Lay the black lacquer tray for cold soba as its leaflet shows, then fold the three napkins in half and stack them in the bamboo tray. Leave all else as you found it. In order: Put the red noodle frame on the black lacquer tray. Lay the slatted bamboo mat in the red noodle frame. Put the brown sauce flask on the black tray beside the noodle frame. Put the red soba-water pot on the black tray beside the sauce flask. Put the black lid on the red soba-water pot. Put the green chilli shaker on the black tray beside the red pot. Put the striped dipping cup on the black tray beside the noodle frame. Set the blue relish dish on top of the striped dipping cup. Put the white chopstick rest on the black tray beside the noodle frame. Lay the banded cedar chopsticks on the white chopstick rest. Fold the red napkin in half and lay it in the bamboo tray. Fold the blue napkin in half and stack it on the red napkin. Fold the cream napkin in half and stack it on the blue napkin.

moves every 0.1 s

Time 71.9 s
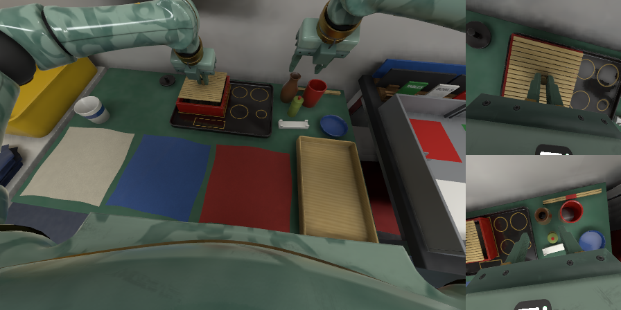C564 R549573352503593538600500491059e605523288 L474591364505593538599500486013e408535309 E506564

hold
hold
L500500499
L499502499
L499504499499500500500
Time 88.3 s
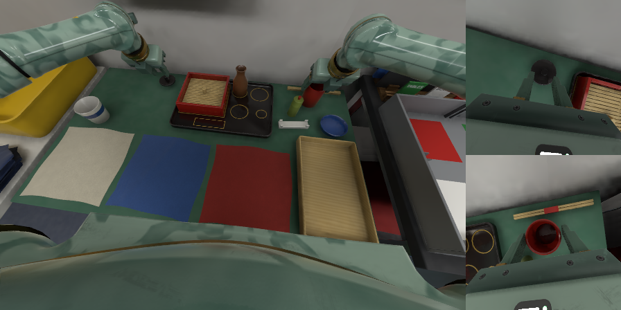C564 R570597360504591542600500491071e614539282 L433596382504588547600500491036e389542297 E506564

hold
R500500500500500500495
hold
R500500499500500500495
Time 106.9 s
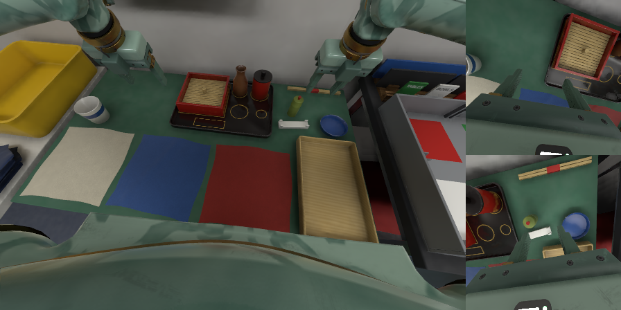C564 R560580339501598517600500491054e614527281 L438574342503596528600500491087e379529287 E506564

R482504506 L448503495497500501500
R484507506 L449503495497500501505
R487511506 L450503495497500501500
R490514505 L452504495497499501505
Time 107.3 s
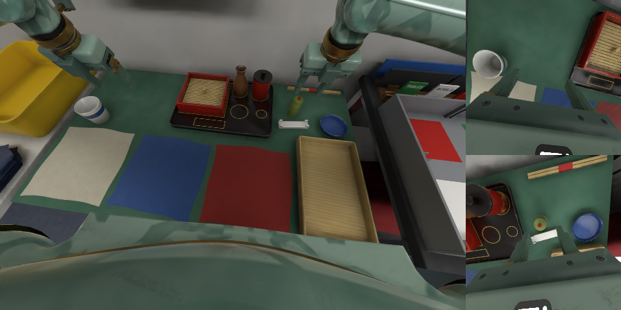C564 R553584342502599517600500491051e609528286 L417575340502597524600500490097e370531273 E506564

R493517504 L451504495497499501500
R496519504 L450504494496500500505
R499519503 L450505495496500500500
R499518502 L452508496497500501500
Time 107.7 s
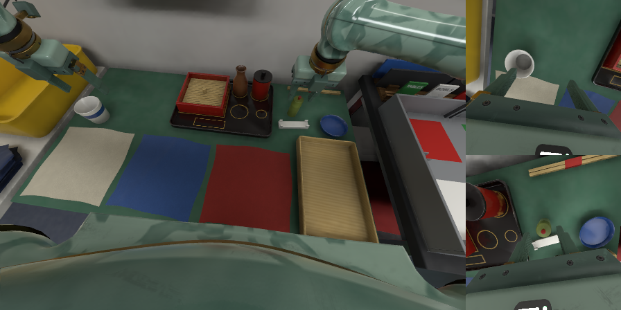C564 R552592344501598517600500491051e607533288 L395578338502598518600499491102e365532263 E506564

R500517502 L461515498
R500515501 L471520500
R500510501 L482518501
R501506500 L490512501
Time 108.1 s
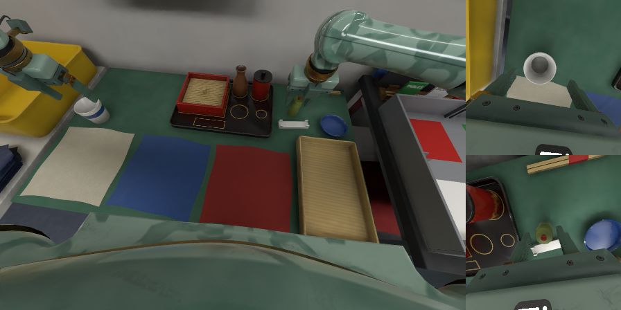C564 R551598344501598517600500491051e606537288 L384585338502598517600500490102e364534259 E506564

L496506501
hold
hold
hold
R500499500500500500496
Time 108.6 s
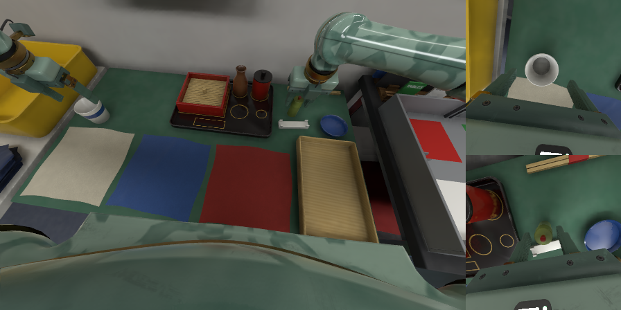C564 R552599344501598517600500491051e606537288 L384586338501598518600500491102e364534259 E506564

hold
R500500500500500500496
L500499499
R500500499500500500496
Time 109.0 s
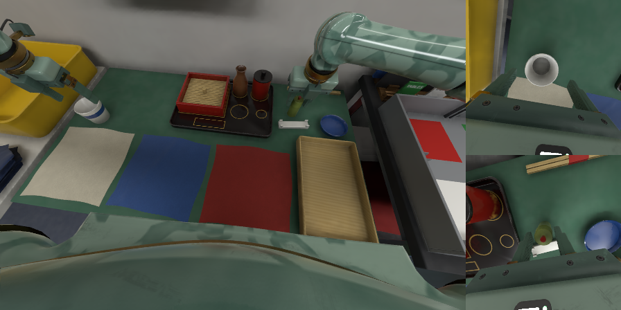C564 R552599344501598517600500491043e606537288 L384586338501598518600500491102e364534259 E506564

hold
R500499499500500500496
hold
R500499500500500500496
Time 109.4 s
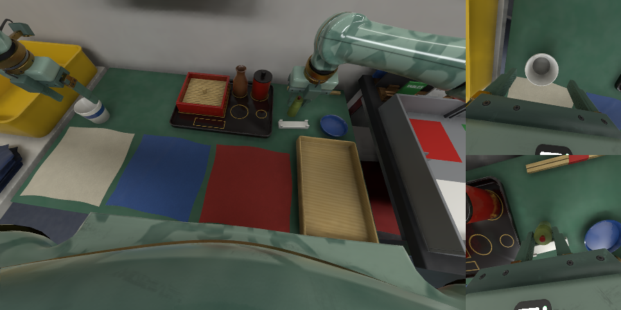C564 R552599344501598517600500491035e606537288 L384586338501598518600500491102e364534259 E506564

hold
R500499500500500500496
hold
hold
R500500499
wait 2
R500494499
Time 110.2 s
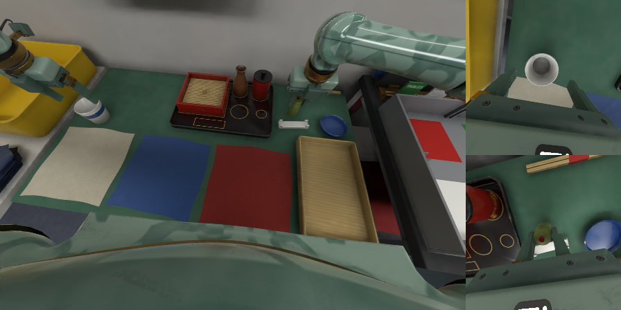C564 R552599344501598517600500491033e606537288 L384586338501598518600500491102e364534259 E506564

R499488499
R495481499
R489478499
R479484499
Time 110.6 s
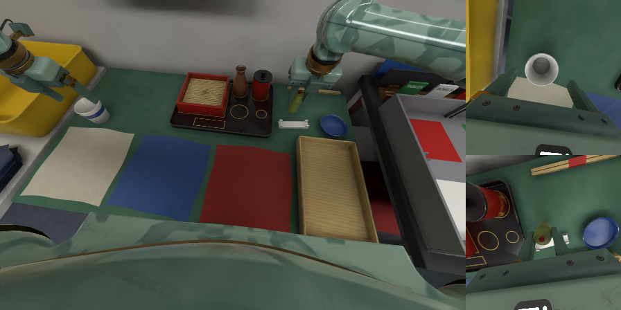C564 R549592344501598517600500491033e605533289 L384586338501598518600500491102e363534259 E506564

R472493498
R469498498
R468499498
R468500498
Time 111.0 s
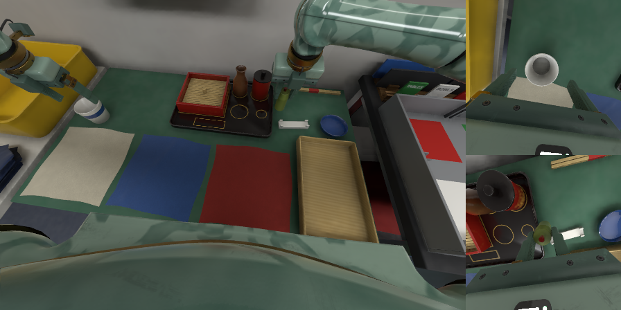C564 R537590344502599517600500491033e596531295 L384586338501598518600500491102e364534259 E506564

R469500498
R474505499
R481509499
R490510500
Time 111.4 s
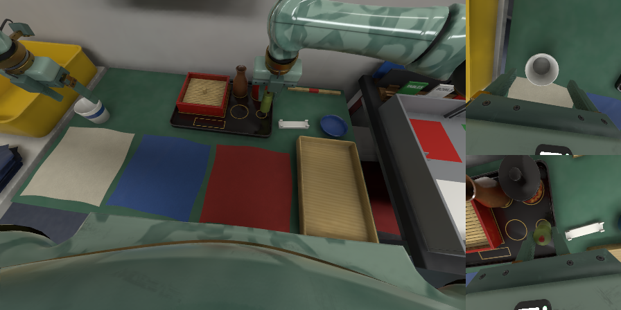C564 R526592343502598517600500491033e588532299 L384586338501598518600500491102e364534259 E506564

R496508500
hold
hold
hold
hold
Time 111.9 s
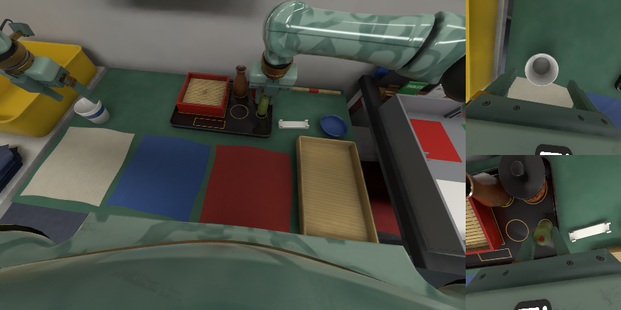C564 R524594343502598517600500491033e587533299 L384586338501598518600500491102e364534259 E506564

R500500499
R500502499
R501504499
R501504500
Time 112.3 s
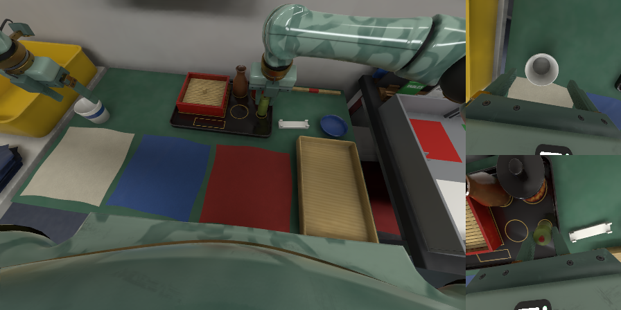C564 R525596343502598517600500491033e587534299 L384586338501598518600500491102e364534259 E506564

R501504500
R500503499
R500502499
R500502499
